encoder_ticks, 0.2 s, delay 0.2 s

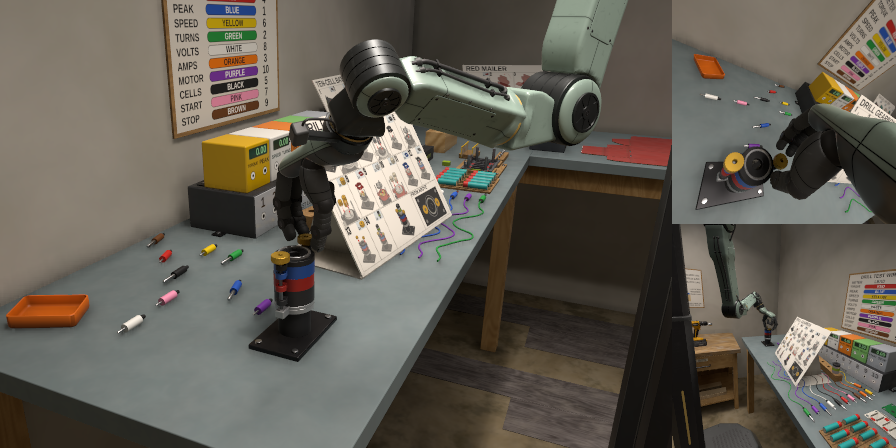R joints -48 9 97 -38 -102 79, 481 262 146, 1 0 -100, 76 -65 1, 35, tips 18 29 148, 31 83 149, 8 83 149, -13 49 74. Torso joints 819. Base. Camera 226 1009 443, 26 -91 -34, -96 -28 1
1500,2151,3151,1612,893,2947,35,18,29,148,31,83,149,8,83,149,-13,49,74,819,0,0,2048

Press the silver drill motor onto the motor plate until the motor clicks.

1501,2153,3168,1610,877,2934,34,19,29,149,31,84,149,8,83,149,-13,48,80,819,0,0,2048
